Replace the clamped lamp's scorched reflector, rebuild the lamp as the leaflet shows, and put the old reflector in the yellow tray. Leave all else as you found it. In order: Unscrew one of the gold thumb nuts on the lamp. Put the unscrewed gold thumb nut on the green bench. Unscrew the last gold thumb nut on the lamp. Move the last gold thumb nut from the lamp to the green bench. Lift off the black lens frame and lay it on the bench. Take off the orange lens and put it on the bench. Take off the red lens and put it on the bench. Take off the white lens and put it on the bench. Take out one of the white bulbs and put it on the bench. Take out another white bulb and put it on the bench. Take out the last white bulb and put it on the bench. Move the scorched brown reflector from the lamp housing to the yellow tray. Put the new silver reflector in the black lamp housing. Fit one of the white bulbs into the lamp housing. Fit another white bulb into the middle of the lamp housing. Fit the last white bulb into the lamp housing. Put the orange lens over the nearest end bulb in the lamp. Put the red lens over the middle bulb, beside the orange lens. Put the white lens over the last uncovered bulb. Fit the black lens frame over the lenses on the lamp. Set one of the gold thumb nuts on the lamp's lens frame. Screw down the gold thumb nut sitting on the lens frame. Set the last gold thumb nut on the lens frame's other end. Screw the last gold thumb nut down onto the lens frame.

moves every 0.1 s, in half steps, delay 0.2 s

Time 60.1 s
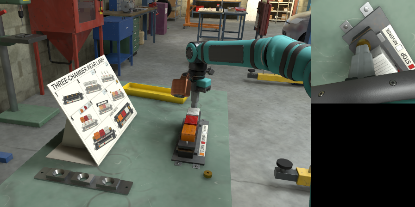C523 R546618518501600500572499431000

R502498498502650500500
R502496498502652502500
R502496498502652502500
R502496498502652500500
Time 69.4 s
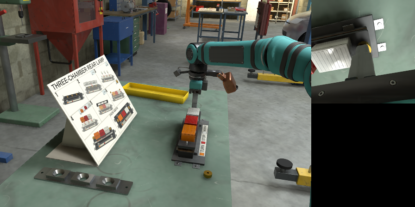C523 R547619518500600500521500598000

R502512500500346500500
R500512500500346500500
R500512500502346502500
R500512500502346502500
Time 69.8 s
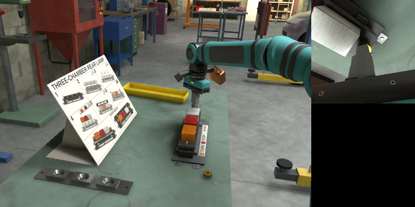C523 R547619518500600499435501576000

R500512500500346502500
R498512500500346502500
R498512500500346502500
R498512500500346502500
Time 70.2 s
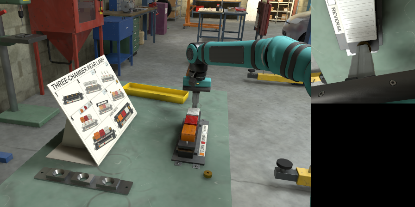C523 R547619518501600500400501503000

R498512500500346502500
R498512500500346502500
R498512498500346502500
R498512498498346502500
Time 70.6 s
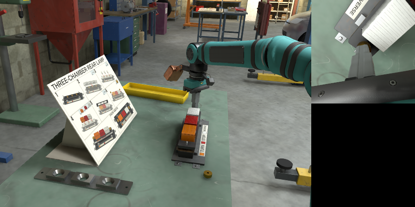C523 R547619518501600500424501435000

R498512498498346500500
R498512498498346500500
R498512496498346500500
R498512496498346500500
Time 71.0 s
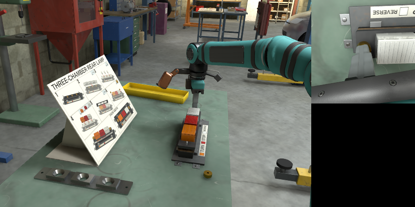C523 R547619519500600500508500400000

R498512496498346500500
R500512496498346500500
R500514496498346500500
R500514496498354500500
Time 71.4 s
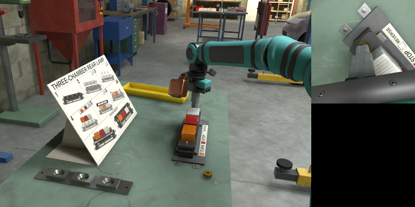C523 R547619519500600501579500439000

R500514496498392500500
hold
R502514496500472500500
R502514496500490500500
